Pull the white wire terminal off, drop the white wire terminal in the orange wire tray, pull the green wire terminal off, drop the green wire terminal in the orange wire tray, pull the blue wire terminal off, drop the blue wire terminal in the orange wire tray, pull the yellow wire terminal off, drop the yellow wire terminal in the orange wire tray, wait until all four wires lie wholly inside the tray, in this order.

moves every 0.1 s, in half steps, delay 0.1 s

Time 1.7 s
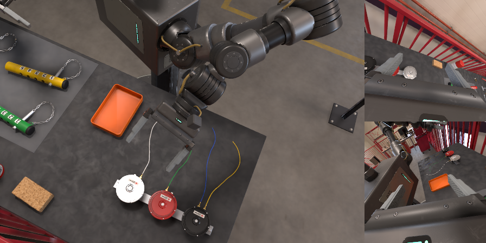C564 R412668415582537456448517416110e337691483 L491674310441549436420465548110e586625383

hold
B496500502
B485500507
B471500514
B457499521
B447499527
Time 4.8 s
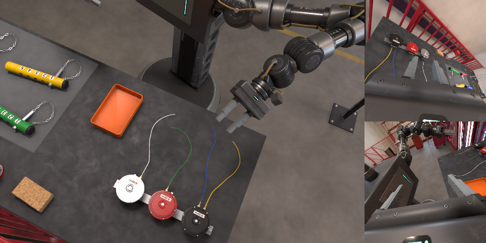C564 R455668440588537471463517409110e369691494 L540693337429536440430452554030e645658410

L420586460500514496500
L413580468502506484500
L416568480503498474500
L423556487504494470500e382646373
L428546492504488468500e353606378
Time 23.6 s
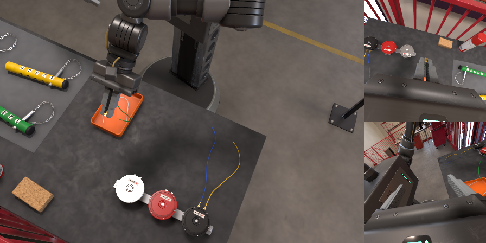C564 R455668440588536471463517409110e369691494 L460680340472575440409500542007e540622383

L467510524
L478508516
L489506509
L498502504
L500500502
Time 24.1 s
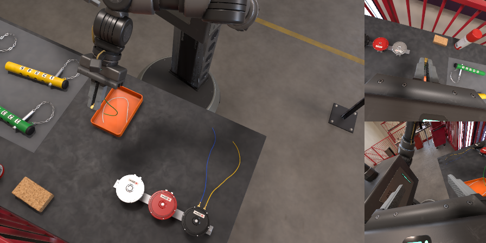C564 R455668440588536471463517409110e369691494 L452682346472575440409500542007e532623386

hold
hold
hold
hold
hold
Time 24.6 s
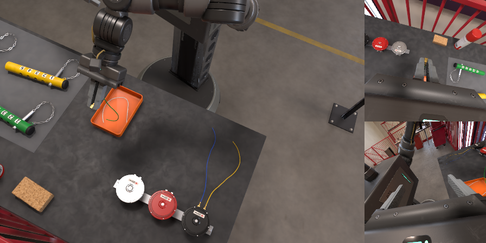C564 R455668440588536471463517409110e369691494 L452682346472575440409500543007e532623386

hold
hold
hold
L492512497
L486524496500498500500
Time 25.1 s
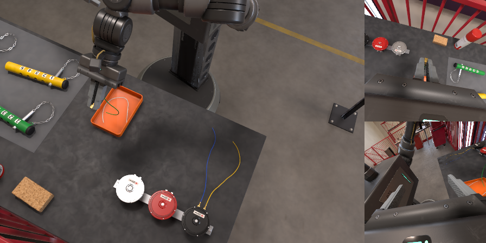C564 R455668440588536471463517409110e369691494 L452682346472575440409500543007e532623386

L483542504500496500500e472514501
L486552518500494500500e469512506
L496562536500492500500e468502516
L506562547502490500500e469498521
L514562554502488498500
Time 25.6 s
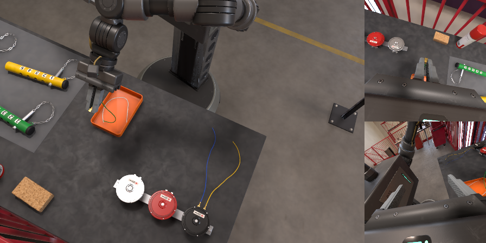C564 R455668440588537471463517409110e369691494 L449692348474575439408500539007e526625386

L515564556502488498500
L514570550502486498500e461506524
L513572544502486500500e458506527
L510574535502488500500e455516519
L509578529502488500500e453532505
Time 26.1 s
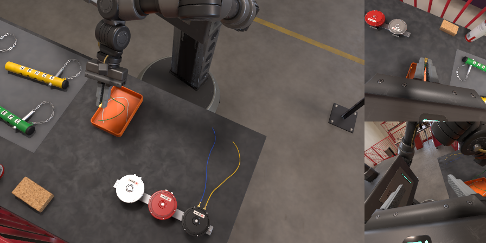C564 R455668440588537471463517409110e369691494 L453708360481576438404500529007e517626392

L506582519502490498500
L503586512502490498500
L497586510500492498500
L493582507500492500500
L487576507500494500500
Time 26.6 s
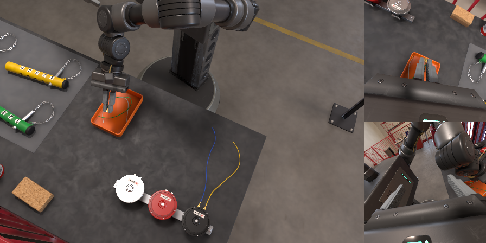C564 R455668440588537471463517409110e369691494 L454728365487577437402500521007e506636391

L483572504500494502500
L482562502
L482550502498498502500
L486538502498498500500
L489528505
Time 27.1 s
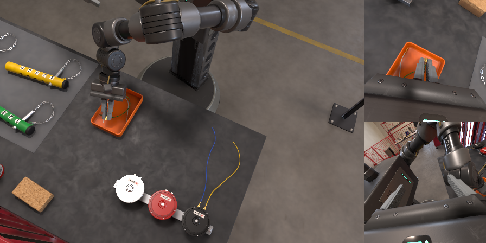C564 R455668440588537471463517409110e369691494 L450744366489576436401500516007e496649391

L494514503
hold
hold
hold
hold
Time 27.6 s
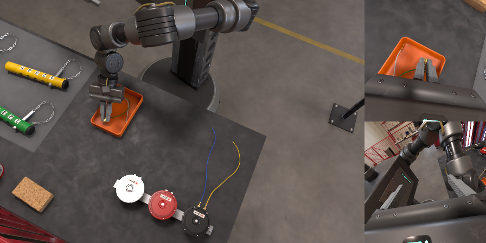C564 R455668440588537471463517409110e369691494 L448748367490576436401500516007e493653392

L500500500500500500521
hold
hold
hold
L500496500
L500478500
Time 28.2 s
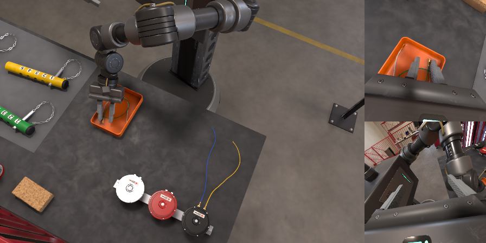C564 R455668440588537471463517409110e369691494 L448748367490576436401500516028e493653392

L502456498
L507428495
L516416488500502500500
L540428468500504500500
L567452447500506500500
